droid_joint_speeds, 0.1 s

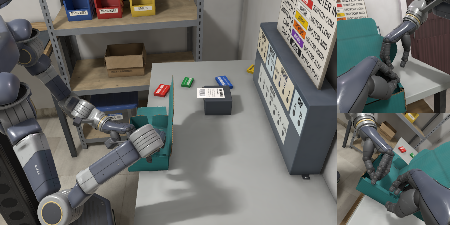R joints 65 55 -51 89 91 -102 -58, 438 -280 898, 4 13 -99, 26 96 14, 24, tips 15 27 125, 21 67 126, 4 66 126, -12 66 121, -27 69 109. L joints -14 22 -53 101 -18 -48 67, 384 -233 876, 22 -66 -72, -83 25 -49, 0, tips 15 -51 118, 22 -55 127, 4 -49 125, -12 -51 122, -27 -53 109. Torso joints 485. Base. Camera 340 -991 1614, 18 77 -61, 96 -26 -4

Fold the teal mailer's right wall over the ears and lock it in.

[0.00, 0.00, 0.00, 0.00, 0.00, 0.00, 0.00, 0.75, 0.000, 0.000, 0.000, 0.000, 0.000, 0.000, 0.000, 0.000, 0.000, 0.000, 0.000, 0.000, 0.000, 0.000, 0.000, 0.00, 0.00, 0.00, 0.00, 0.00, 0.00, 0.00, 1.00, 0.000, 0.000, 0.000, 0.000, 0.000, 0.000, 0.000, 0.000, 0.000, 0.000, 0.000, 0.000, 0.000, 0.000, 0.000, 0.000, 0.000, 0.000, 0.00]
